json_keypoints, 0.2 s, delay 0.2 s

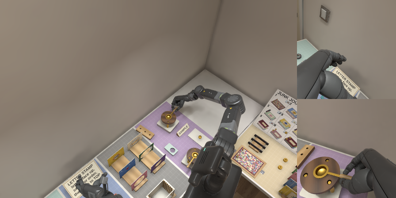R 379 -576 898, 9 56 -82, 98 -18 -2, 0, tips 16 37 125, 16 60 125, 7 45 63, -10 43 56, -22 41 51. L 469 159 1199, 46 -69 -55, -79 -60 9, 96, tips 15 12 123, 21 -106 124, 4 -106 125, -13 -107 122, -28 -104 102. Base. Camera 40 435 2336, 30 -55 -78, -87 -49 1
{"right": {"points": [368.8, -643.3, 997.0, 369.3, -574.1, 898.4, 389.3, -577.8, 898.0], "thumb": [15.5, 37.4, 124.7], "index": [15.6, 60.4, 125.0], "middle": [6.6, 45.0, 62.6], "ring": [-10.0, 43.0, 55.9], "little": [-21.7, 41.4, 51.2]}, "left": {"points": [413.9, 242.3, 1265.5, 423.4, 124.1, 1204.6, 515.4, 194.0, 1193.9], "thumb": [15.0, 12.0, 123.1], "index": [21.1, -105.6, 124.2], "middle": [4.0, -106.2, 125.3], "ring": [-12.6, -106.9, 121.5], "little": [-28.2, -104.4, 102.2]}, "base": [0.0, 0.0, 0.000]}

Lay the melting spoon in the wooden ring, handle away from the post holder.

{"right": {"points": [368.4, -643.7, 996.8, 366.4, -574.0, 898.2, 391.6, -578.7, 897.8], "thumb": [15.3, 33.0, 124.9], "index": [15.8, 64.4, 125.2], "middle": [6.5, 45.0, 62.5], "ring": [-10.3, 42.5, 56.0], "little": [-21.0, 40.6, 52.0]}, "left": {"points": [413.8, 242.2, 1265.5, 423.4, 124.0, 1204.7, 515.3, 193.9, 1193.9]}}
